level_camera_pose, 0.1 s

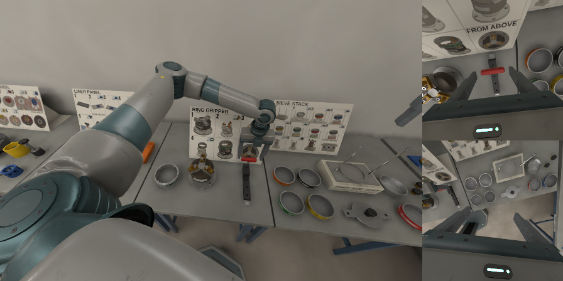R 515 209 232, 0 100 0, 87 0 -49, 128. L 187 546 416, 0 100 1, 99 0 -12, 95. Base. Camera 682, 0 72 69, 100 0 0
R629552308500600500587500451128 L547637354500600501599500488095 B500500500

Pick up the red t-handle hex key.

L547643354
